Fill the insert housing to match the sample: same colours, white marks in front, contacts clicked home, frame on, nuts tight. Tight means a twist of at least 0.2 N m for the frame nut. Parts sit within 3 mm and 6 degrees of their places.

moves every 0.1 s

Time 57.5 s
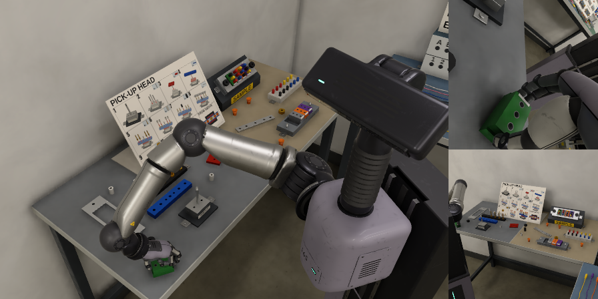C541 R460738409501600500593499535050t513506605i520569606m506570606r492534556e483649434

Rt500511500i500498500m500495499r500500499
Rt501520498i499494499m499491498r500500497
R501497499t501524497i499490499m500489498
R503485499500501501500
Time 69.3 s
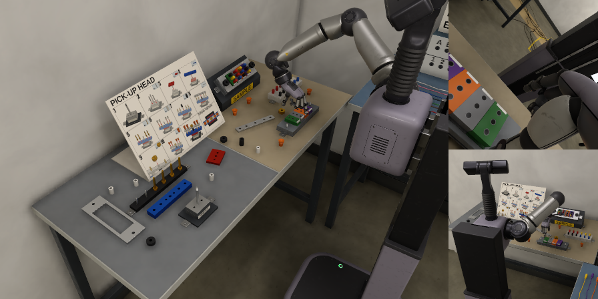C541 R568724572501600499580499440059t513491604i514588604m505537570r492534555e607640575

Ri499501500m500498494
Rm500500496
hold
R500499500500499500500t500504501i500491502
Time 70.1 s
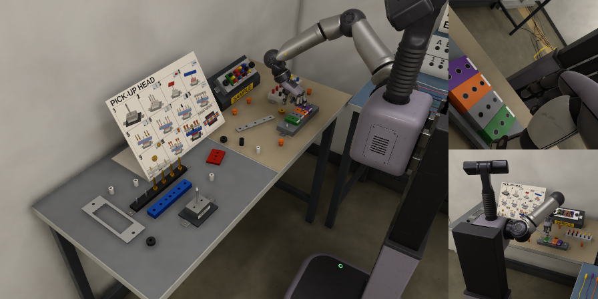C541 R568724577501600499587499450041t513502605i513576605m505536563r492534555e606641575

R499500535501475500500t500512500i500488500
R500500536501475500500t500512500i500488500
R500499536501475500500t500510500i500488500
R500499536501475500500t500508500i500495500
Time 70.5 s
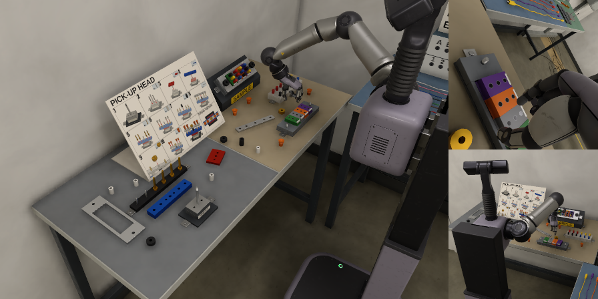C541 R567724589501600499597499476020t513516605i513560606m505536563r492534555e604643575

R500499536500475500500t500508500i500495500
R500500536500475500500t500503499i500493499m500500499
R500499536501476500500t500501500i500497500m501500500
R500499536501476500500t500504499i500495499
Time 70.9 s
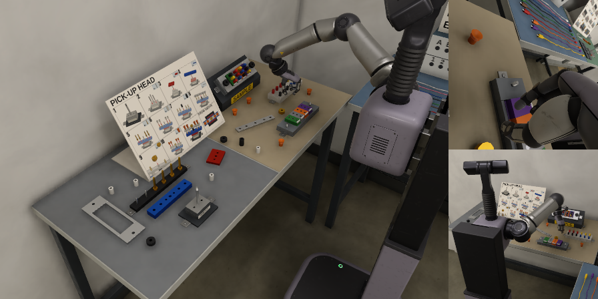C541 R567725601501600499600499503010t513522604i513553605m505536562r492534555e603645575

R500499536501475500500t501512497i502490497m500500498r500501498
R499500536501475501500t500502500i500499500m499500500r500501500
R499500536500475501500i499505501r500500501
R499499536500475501500m500500501
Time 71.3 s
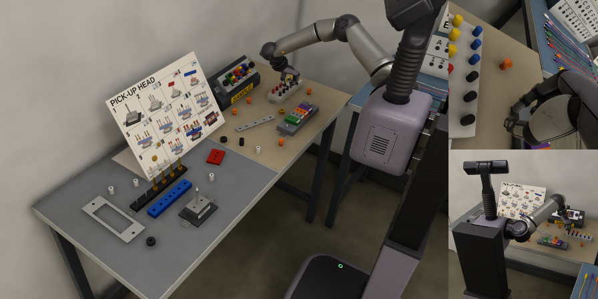C541 R567725612501600500596500527002t513528603i514549604m505536562r492534554e603646576

R500499536501475500500
R500499536501475500500
R500499536501475500500
R500499535501475500500
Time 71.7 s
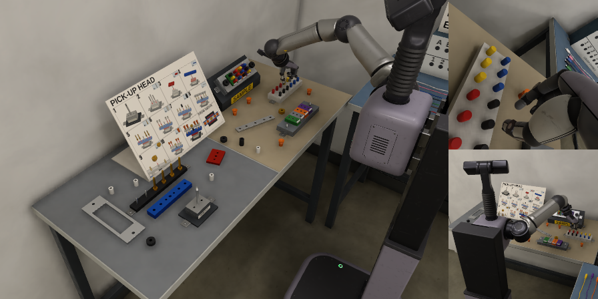C541 R566725625500600500583500555009t513524604i513555605m505536562r492534556e605647577

R500500534500475500500
R500501532500476500500
R500504528500480501500
R500506523501485501500
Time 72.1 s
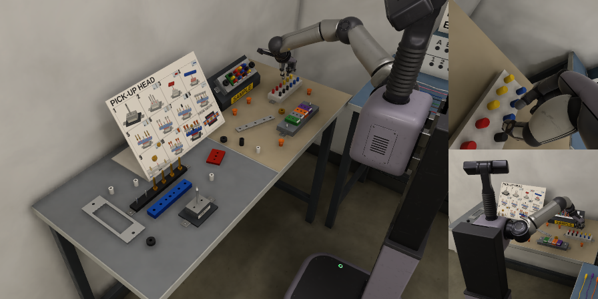C541 R566725635501600499568500573009t513524604i513555605m505536562r492534556e607649579

R500506515501491501500
hold
hold
hold
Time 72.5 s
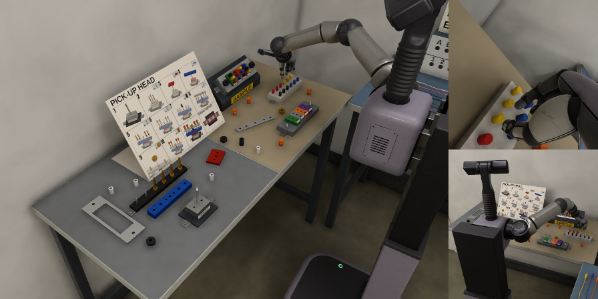C541 R566727640500600500560500580009t513524604i513555605m505536562r492534556e608651579

hold
R501508499
R502518499501500499500
R502524499
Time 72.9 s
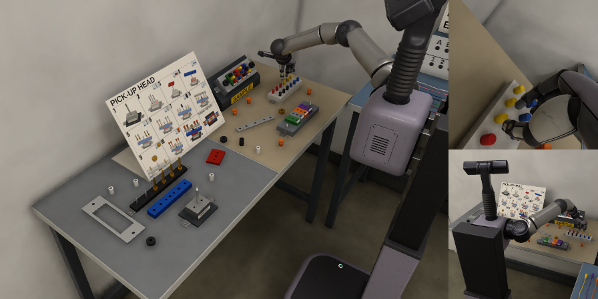C541 R566729640500600500560500580009t513524604i513555605m505536562r492534556e607652579

R501523499
R500516499
hold
hold
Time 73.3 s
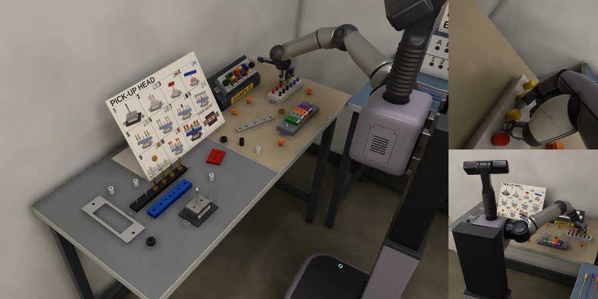C541 R566736640501600501560499580009t513524604i513555605m505536562r492534556e605656579

hold
Rt500499500
hold
hold
hold
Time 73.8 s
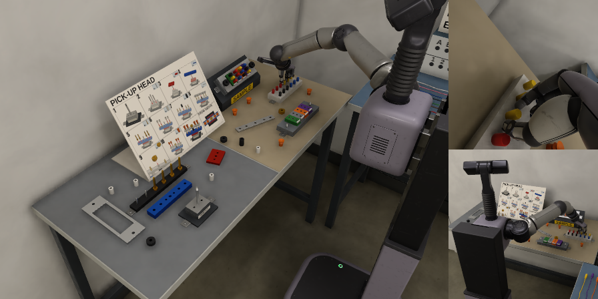C541 R566736640501600501560499580009t513524604i513554605m505536562r492534556e605656579

Rt500503500i500497500
Rt500504500i500496500
Ri501495500
Rt500504500i501495500
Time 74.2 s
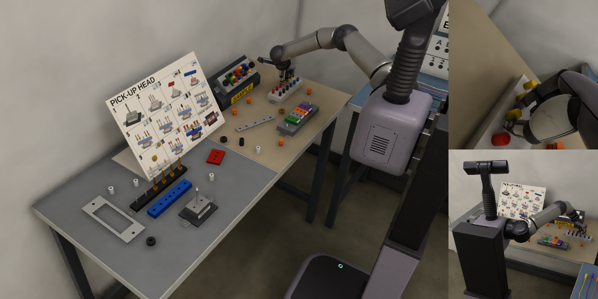C541 R566736640501600501560499580003t513527604i513551605m505536562r492534556e605656580

Ri501495500
Rt500501500i500498499
Rt500505498i500494497m500500498r500500498
Rm500500497
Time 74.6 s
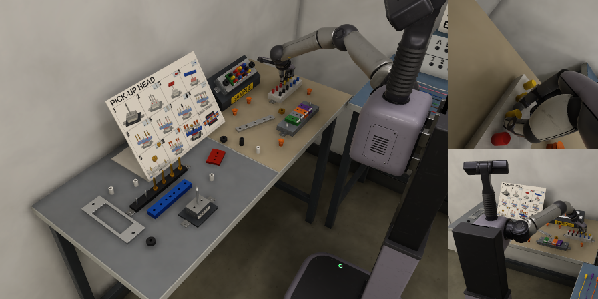C541 R566736640501600501560499580002t513528604i513548605m505536561r492534555e605656580

R500496499t501507498i501494498r500500497
R500484499m500500497
R501468498m500500497r500500498
R502455494r500500498e512471497
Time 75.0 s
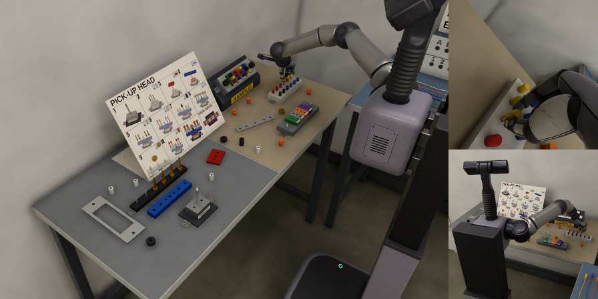C541 R566732640500600501560499580002t513528604i513549605m505537558r492534552e606654579

R505451486t500507498i501493498m500500497r500500498e518465496
R510460470r500500498e526462495
R517474453499500500500r500501498e533462494
R521487440
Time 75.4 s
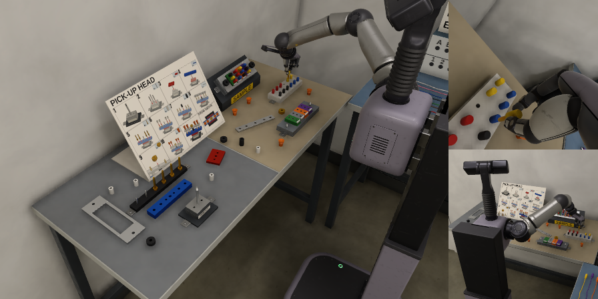C541 R570719631500600501560499580001t513528604i513548605m505537555r492534550e614642578

R523494433
R524497430t501507498m500501499r500501499
R524498430
R524499430
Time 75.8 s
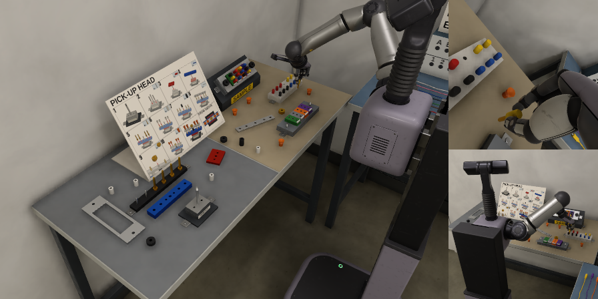C541 R577718609500600501560500580002t513528604i513548605m505538555r492536549e624633576

R524501432
R521506441
R517512452
R511519469
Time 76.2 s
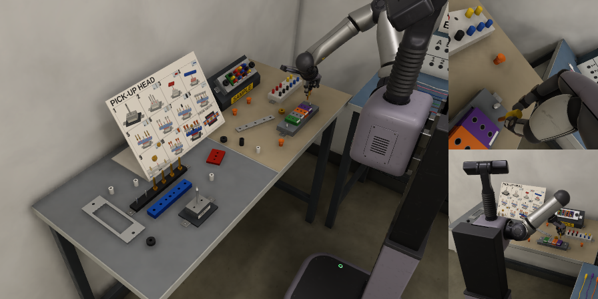C541 R584720592500600501560500580002t513528604i513548605m505538554r492536549e629629574

R505524483
R502519493
hold
R500504498
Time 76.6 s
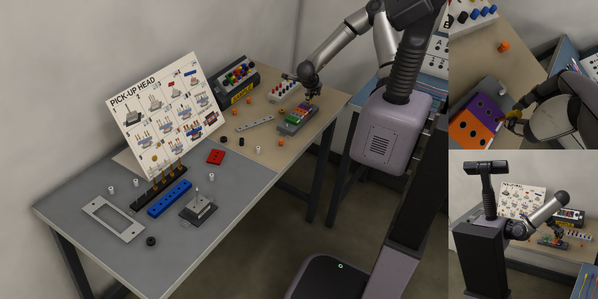C541 R585726589500600500560500580002t513528604i513548605m505538554r492536549e626631575

hold
hold
hold
R500501500
R500503501
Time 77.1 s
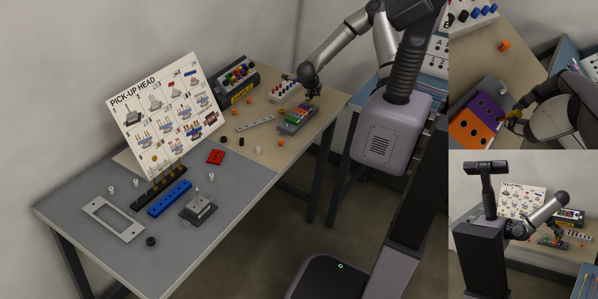C541 R585726589500600500560500580002t513528604i513548605m505538554r492536549e625631575

R501506501
R500508500
R500507499
hold
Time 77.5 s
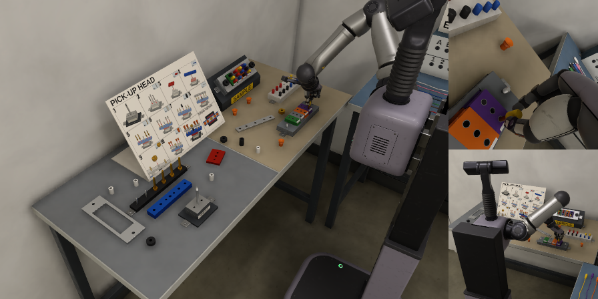C541 R585729589500600500560500580002t513528604i513548605m505538554r492536549e624632575

hold
hold
hold
R500502499t502511497i501490497
R500504499t503515495i503486495m500500499r500500499
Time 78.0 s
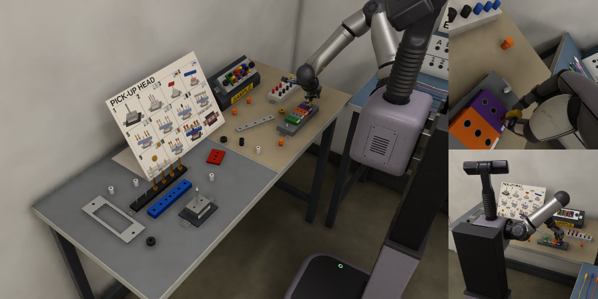C541 R585729589500600500560500580001t513529604i513548605m505538554r492536548e624633575

R500506499
R500508499t502515495i502485494m500500499
R500507499i501485494m500500499r500501499
hold
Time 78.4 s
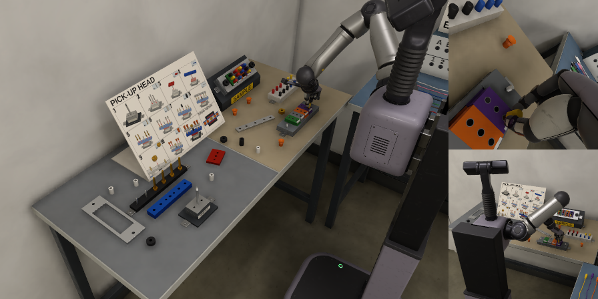C541 R585731589500600500560500580001t513530604i514548605m506538553r492536547e623634576

hold
Rt502511496i501489496
R500500499t501504499i500496499
Rt500499500i499501500
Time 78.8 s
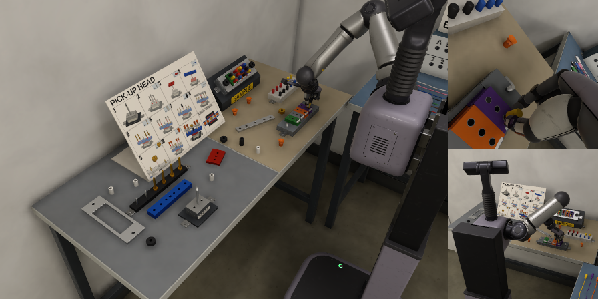C541 R585731589500600500560500580002t513529604i514549606m506538553r492537547e623634576

Rt500498500i499502500
Rt500497500i499503500
Rt500496500i499504500
Ri500503500
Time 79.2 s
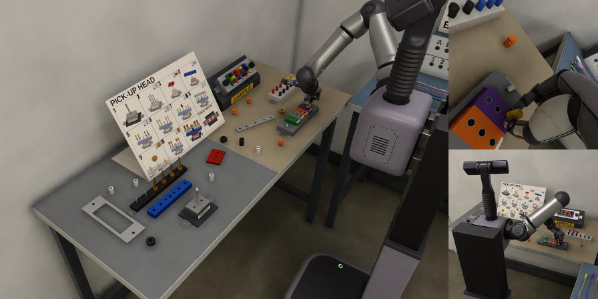C541 R585731589500600500560500580007t513525604i513553606m506538553r492537547e623634576

Rt500498500i500503500m500499504r500498503
Rm500499503r500499504
R497492502i499501500m500499506r500499504
R491480508m500500505r500499505
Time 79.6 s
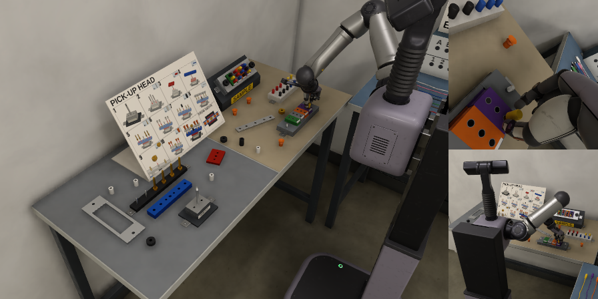C541 R585730590500600500560500580009t513524604i513555606m506536558r492535551e623634576

R481476520r500499504
R468481534m500501503r500499504
R458490545m500500502
R451496552
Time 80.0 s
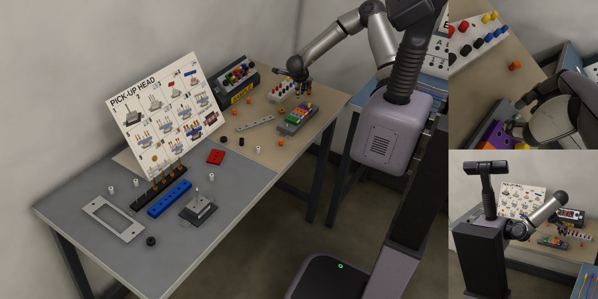C541 R575725600501600500560500580009t513524604i513555606m506537561r492534555e620633575

R451500551
R456504546
R466510536
R478518523
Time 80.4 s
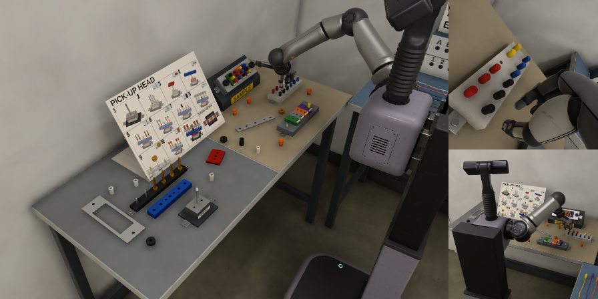C541 R562726614501600499560500580009t513524604i513555606m506537562r492534556e608640575

R488524512
R495527504
R498523501
R500515499
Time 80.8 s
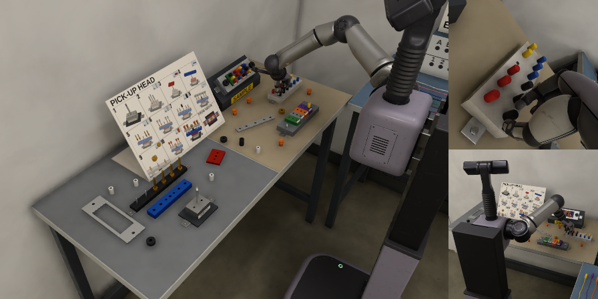C541 R559735617501600500560500580009t513524604i513555606m506536562r492534556e603647576

hold
hold
hold
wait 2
Ri500501499
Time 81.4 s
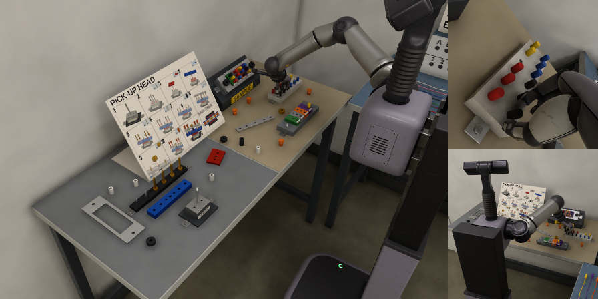C541 R559736617500600500560500580009t513524604i513554605m506537562r492534556e603648576

hold
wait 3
Ri500502501
hold
R501499499
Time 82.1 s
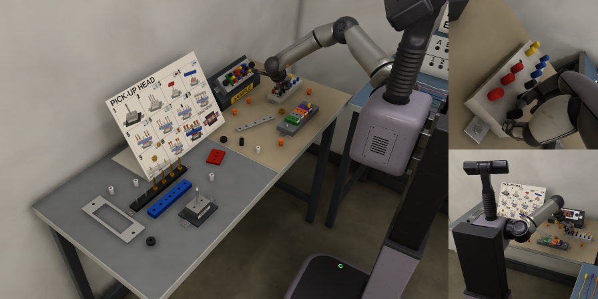C541 R559736617500600500560500580009t513524604i513555605m506537562r492534556e603648576

R502498499500500501500
Rt500504500i500496500
hold
R501499499i500495500
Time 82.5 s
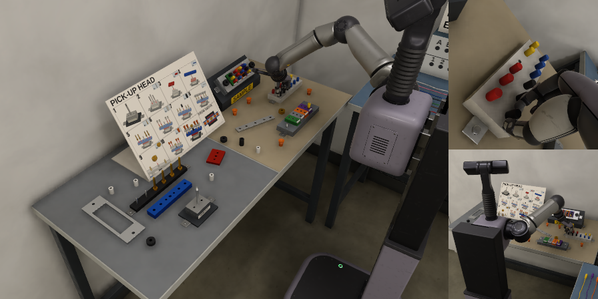C541 R560736617500600500560500580005t513526604i513553605m506537562r492534556e603647576

R500499499t500503500i501495500
Rt500503500i501495500
Rt499500500i500499500
Rt500504499i500495498m500500499r500500499
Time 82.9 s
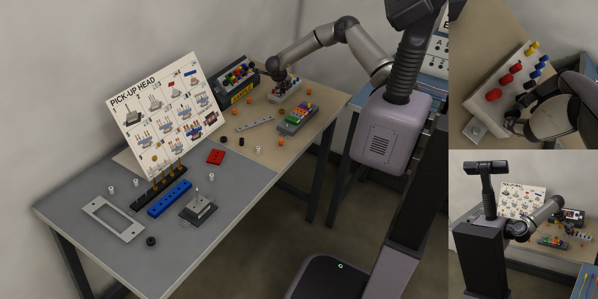C541 R560736617499600500560500580003t513528605i513550606m506537562r492534556e603647576

Rt501507498i501493497m500500497r500500497
R500492499t501508498i501492498
R500477499t501508498m500500497
R502462497m500500497r500500498
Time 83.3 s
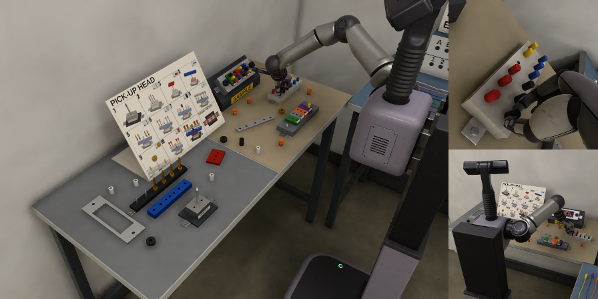C541 R560735617499600500560500580002t513528604i513549605m506537559r492534553e604646576

R506451492r500500498
R515453481m500500497r500500498
R527466467
R538480454r500501498
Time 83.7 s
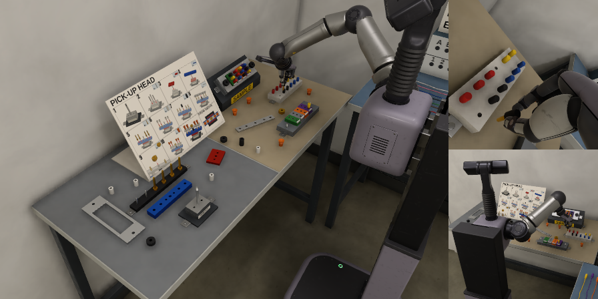C541 R562721614499600500560500580002t513528604i513549606m506537556r492534551e612637575

R545491446
R544499446
R539506452
R529514464m500501499r500501499
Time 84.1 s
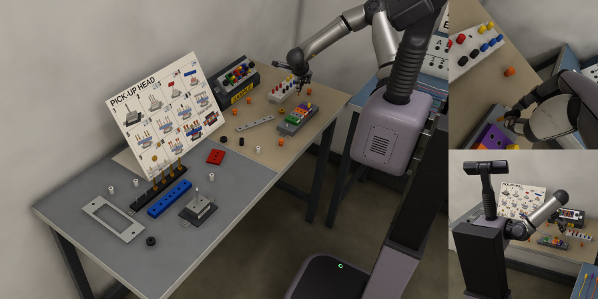C541 R576718599499600500560500580002t513528604i513549606m506537555r492535549e624630574

R518522477
R508524488
R503517495
hold
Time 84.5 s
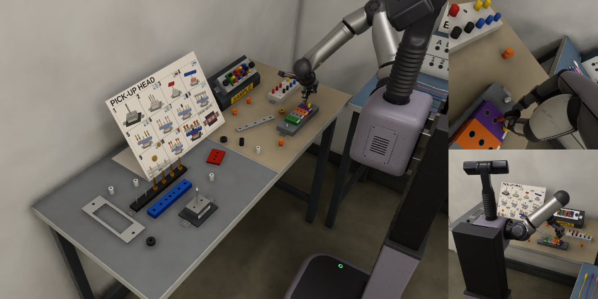C541 R582725591499600500560500580002t513528604i513549606m506538554r492536548e624632575

hold
hold
hold
R501501500
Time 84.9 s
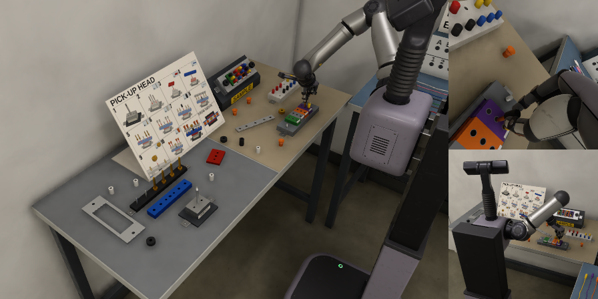C541 R582726591499600500560500580002t513528604i513549606m506538554r492536548e624632575

R502502501
R502506500
R501508500
hold
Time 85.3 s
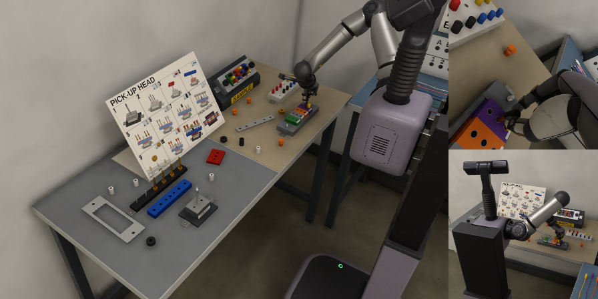C541 R582728592499600500560501580002t513528604i513549606m506538554r492536548e624633575

hold
hold
R500500499
hold
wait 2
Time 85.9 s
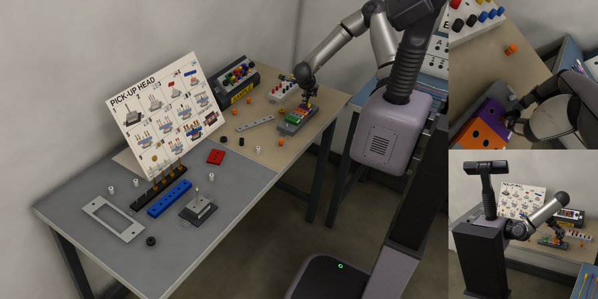C541 R582729592499600500560500580002t513528604i513549606m506538554r492536548e623633576

R499501498t502509497i502492497
R499503497t502514495i502487494
R499506498t502516495i502485494m500500499r500500499
R499507498i503485494
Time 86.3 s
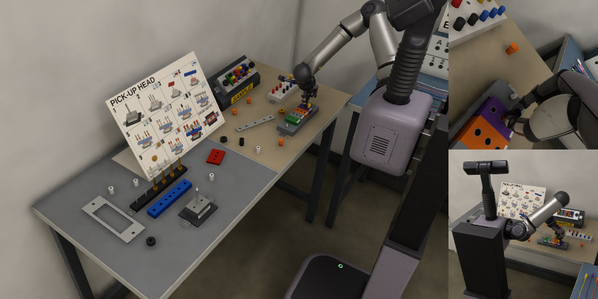C541 R582730591499600500560500580001t513529604i513548605m506538554r492536548e622634576

R500506499t502516494i503485494
R500505499
hold
Rt502511496i501488495
